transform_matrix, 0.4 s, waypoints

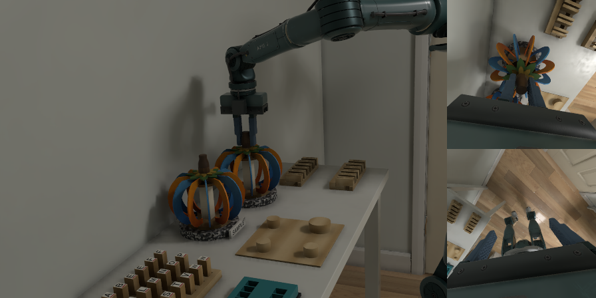R 345 -73 406, 0 0 -100, 0 -100 0, 110. L 315 621 158, 0 0 -100, -75 -66 0, 25. Base. Camera -858 1257 518, 87 -42 -27, -46 -89 -8
right matrix: 1.000 -0.001 0.000 0.345 -0.001 -1.000 0.001 -0.073 0.000 -0.001 -1.000 0.406; gripper: 0.110
left matrix: 0.660 -0.752 0.001 0.315 -0.752 -0.660 0.001 0.621 0.000 -0.001 -1.000 0.158; gripper: 0.025
base: 0.000 0.000 0.000

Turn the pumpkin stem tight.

right matrix: 1.000 -0.001 0.000 0.345 -0.001 -1.000 0.000 -0.072 0.000 0.000 -1.000 0.406
left matrix: -0.210 -0.978 -0.001 0.315 -0.978 0.210 0.003 0.621 -0.002 0.002 -1.000 0.157; gripper: 0.020
base: -0.001 0.000 0.000
